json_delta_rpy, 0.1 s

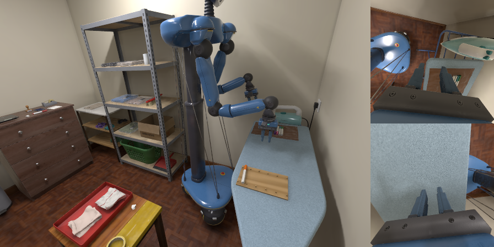R 466 -210 956, 0 0 -100, -100 -6 0, 26. L 306 255 1012, 28 0 -96, 96 0 28, 40. Base. Camera 534 -1164 1476, -50 76 -41, 85 52 -8

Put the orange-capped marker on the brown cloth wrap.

{"right": {"position": {"x": -5.0, "y": -18.6, "z": 0.0}, "rotation": {"roll": -0.3, "pitch": -0.1, "yaw": 0.2}}}
